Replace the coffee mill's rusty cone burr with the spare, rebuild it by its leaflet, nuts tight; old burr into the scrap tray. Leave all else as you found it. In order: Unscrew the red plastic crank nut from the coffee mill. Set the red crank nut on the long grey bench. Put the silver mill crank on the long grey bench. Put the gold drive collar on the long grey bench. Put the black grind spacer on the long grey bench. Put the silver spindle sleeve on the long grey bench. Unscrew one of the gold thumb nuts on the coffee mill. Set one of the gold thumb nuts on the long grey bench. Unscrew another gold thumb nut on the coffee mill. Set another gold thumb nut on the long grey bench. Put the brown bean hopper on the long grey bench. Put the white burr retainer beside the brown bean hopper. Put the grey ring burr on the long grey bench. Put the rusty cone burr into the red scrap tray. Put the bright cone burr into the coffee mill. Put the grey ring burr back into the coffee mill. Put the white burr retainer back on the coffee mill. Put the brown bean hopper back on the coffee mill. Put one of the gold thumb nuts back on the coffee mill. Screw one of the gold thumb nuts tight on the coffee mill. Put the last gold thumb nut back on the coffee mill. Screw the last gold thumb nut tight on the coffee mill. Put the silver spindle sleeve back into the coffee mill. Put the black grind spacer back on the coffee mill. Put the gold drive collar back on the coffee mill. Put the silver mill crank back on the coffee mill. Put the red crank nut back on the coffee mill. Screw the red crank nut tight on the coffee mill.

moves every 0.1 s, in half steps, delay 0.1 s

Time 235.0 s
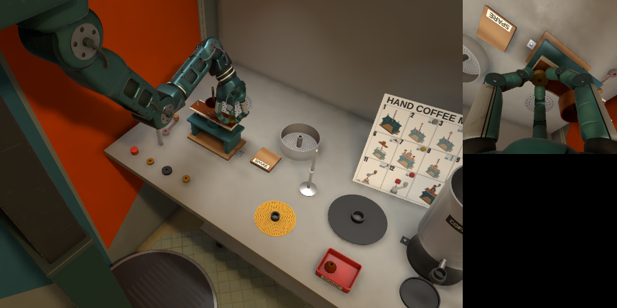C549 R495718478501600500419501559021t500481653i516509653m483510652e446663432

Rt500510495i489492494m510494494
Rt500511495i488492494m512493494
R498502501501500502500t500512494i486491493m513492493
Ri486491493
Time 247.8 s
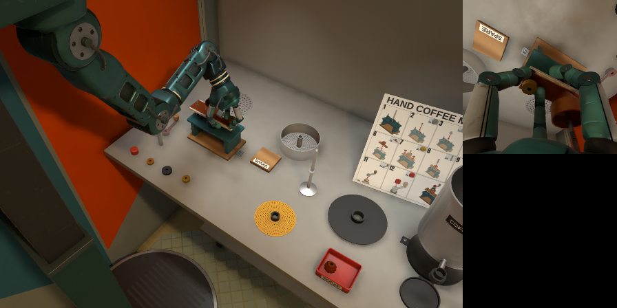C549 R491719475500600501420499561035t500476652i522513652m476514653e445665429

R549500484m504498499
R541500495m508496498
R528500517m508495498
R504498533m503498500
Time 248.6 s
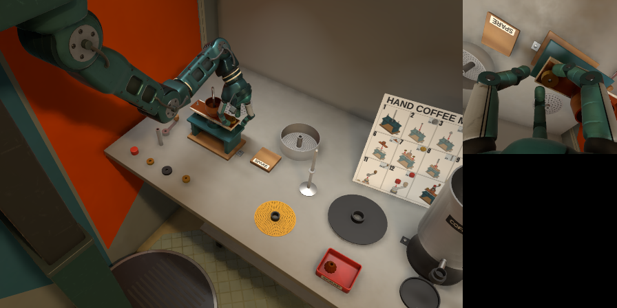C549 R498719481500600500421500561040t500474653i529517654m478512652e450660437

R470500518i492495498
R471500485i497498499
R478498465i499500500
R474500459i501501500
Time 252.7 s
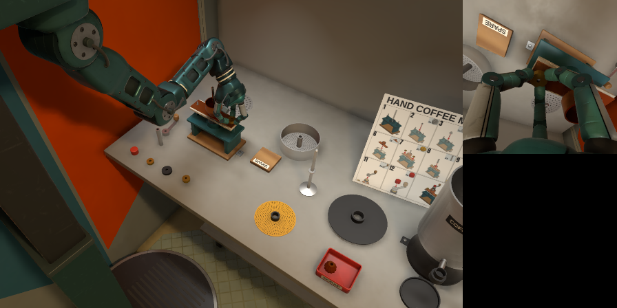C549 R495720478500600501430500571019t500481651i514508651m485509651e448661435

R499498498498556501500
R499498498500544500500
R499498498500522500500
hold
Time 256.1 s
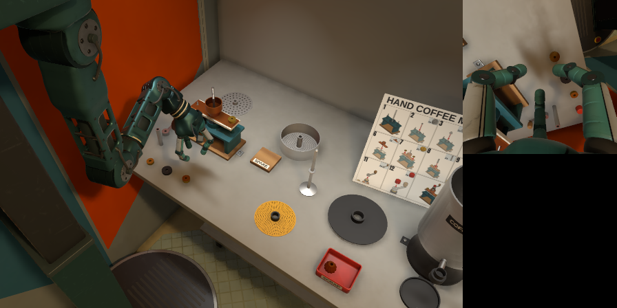C549 R461729448505600492400505500046t500468652i527515652m473516653e423674389

R466568477498478501500
R475574486501490502500
R486568492501496502500
R495554498
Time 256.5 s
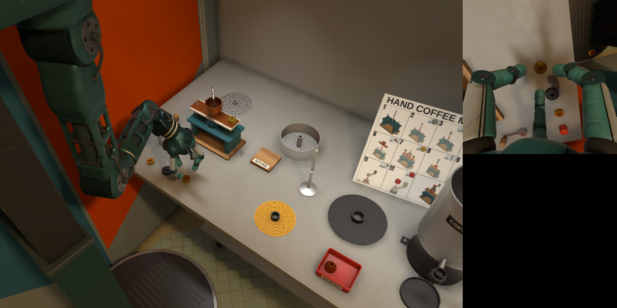C549 R456745444505599491401504488046t500468652i527515652m473516653e422674384

R500530500
R500510500
hold
hold
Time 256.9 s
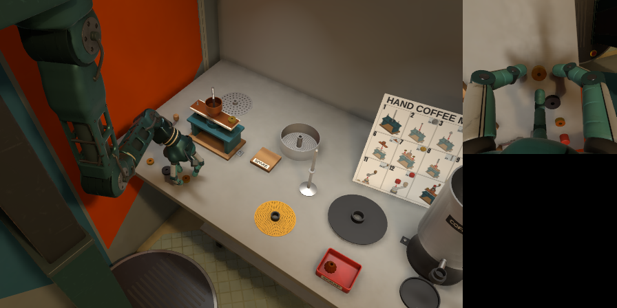C549 R455749444505599491401504488046t500468652i527515652m473516653e422674385

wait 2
R503500501
hold
R503500501
hold
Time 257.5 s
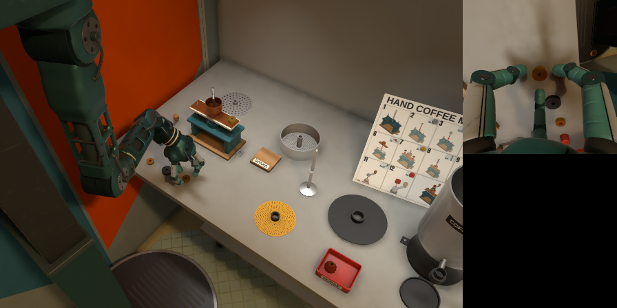C549 R456749444505600491401504488046t500468652i527515652m473516653e422674385

hold
hold
R498510501
R498520501
R500522500
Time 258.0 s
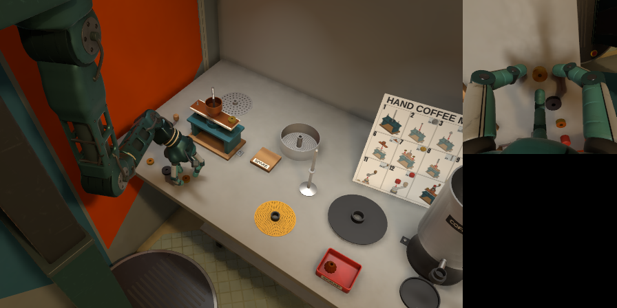C549 R456751444505599491401504488046t500468652i527515652m473516653e422674386

R500516500
R500508500
hold
hold
Rt500504500i496498500m504497500
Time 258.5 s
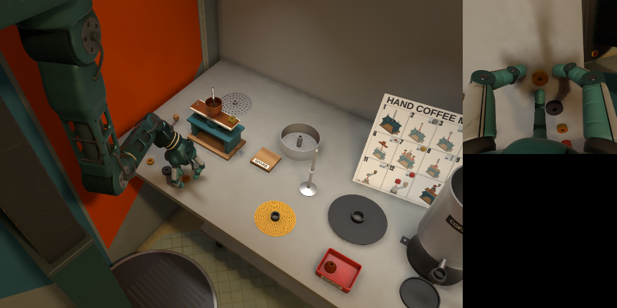C549 R456753444505600491401504488046t500468652i527515652m473516652e423674387

hold
Rt500504500i496498500m504497500
Rt500504500i496498500m504497500
Rt500504500i496498500m504497500
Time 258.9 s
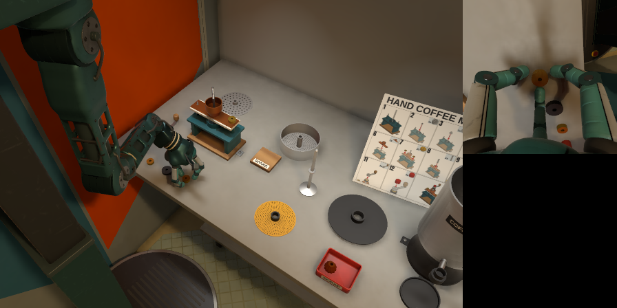C549 R456753444505600491401504488035t500474652i522513652m478513653e423674386

R500500500t500504500i496498500m504497500
Rt500504501i496498500m505497500
Rt500504501i496498500m505497500
Rt500505500i496497500m505497500
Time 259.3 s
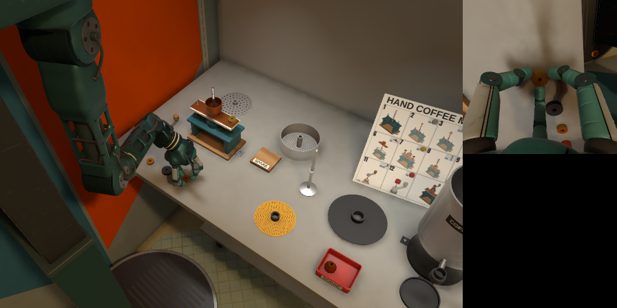C549 R456753444505599491401504488025t500479653i518511653m483510653e423674386

Rt500501500i499499500m501499500
Rt500505498i494497497m506497497
Rt500509496i489494494m511494494
Rt500512494i486492492m514492492
hold
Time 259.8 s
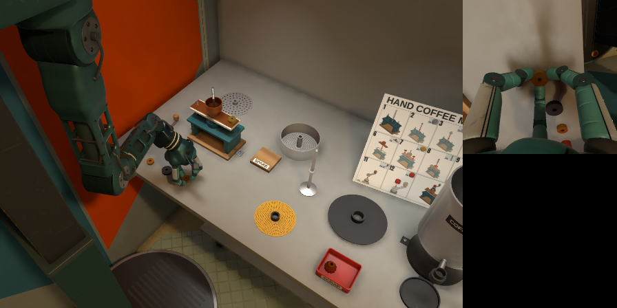C549 R456753444505600491401504488022t500480653i517510652m484509652e423674386

R501480502499496498500
R500442504499490498500
R497416516500484500500
R496406534501480502500
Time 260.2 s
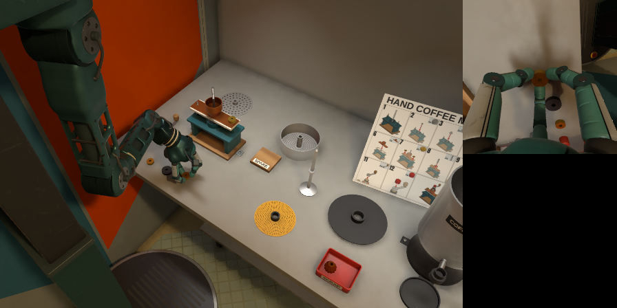C549 R456745445506599491402505483021t500481652i517510652m485509652e422674384

R495412555500478500500
R494424575498478501500
R494434586498478501500
R494438592500480500500
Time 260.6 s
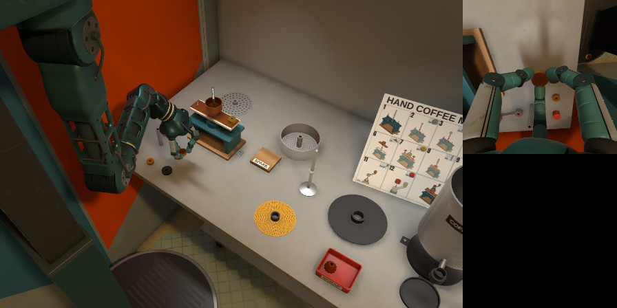C549 R454727458507599492406505467021t500481652i517510652m485509652e424675394

R496442593500480500500
R503446593501480502500
R514454593501480502500
R528466596500478500500
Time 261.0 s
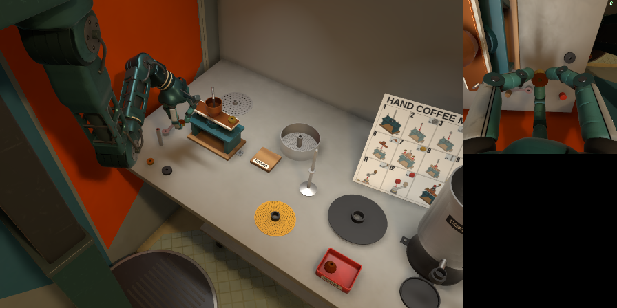C549 R454714479508599494412504453021t500481652i517510652m485509652e427673413

R539478592500478500500
R547490581502482499500
R542504561503486501500
R529522536503492501500
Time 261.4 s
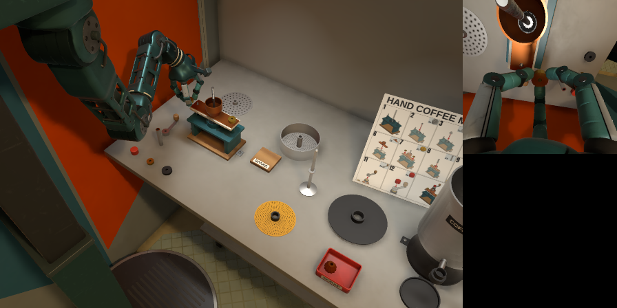C549 R463711498509599494420504441021t500481652i517510652m485509652e431668429

R515524516502496499500
R504514505
hold
hold
